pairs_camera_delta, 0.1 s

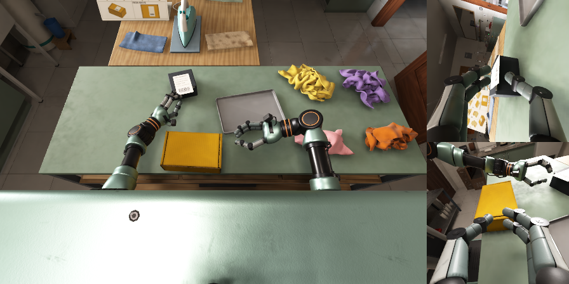R 94 -16 686, -91 18 36, 4 -85 53, 16, tips 0 -17 146, 12 16 146, -12 16 147. L -155 -185 838, 54 -70 47, 6 58 81, 24, tips 0 21 145, 12 -20 147, -12 -20 147. Base. Head 0 66. Camera 1627, 0 -41 -91

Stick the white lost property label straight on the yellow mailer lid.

R: position x=-3 y=+0 z=-1 rotation rx=+0.0 ry=+0.1 rz=+0.0 grip=+1 thumb thumb_x=+0 thumb_y=+0 thumb_z=+0 index index_x=+0 index_y=+0 index_z=+0 middle middle_x=+0 middle_y=+0 middle_z=+0 | L: position x=-3 y=+1 z=+0 rotation rx=+0.0 ry=+0.1 rz=+0.0 grip=+1 thumb thumb_x=+0 thumb_y=+0 thumb_z=+0 index index_x=+0 index_y=+0 index_z=+0 middle middle_x=+0 middle_y=-1 middle_z=+0 | base forward=+0 left=+0 turn_left=+0.0 | head pan=+0.2 tilt=+0.0
